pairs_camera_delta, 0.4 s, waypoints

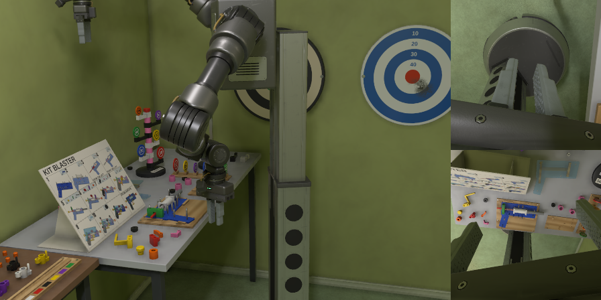R -510 -403 1892, 2 97 25, -8 -25 97, 110. L -29 211 1563, 2 97 25, -78 -14 61, 20. Base. Camera 716, -3 -97 -25

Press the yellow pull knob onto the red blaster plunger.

R: position x=-3 y=+1 z=-2 rotation rx=+0.1 ry=+0.0 rz=-0.1 | L: position x=-1 y=+1 z=+0 rotation rx=+0.0 ry=-0.5 rz=-0.2 | base forward=+0 left=+0 turn_left=+13.3
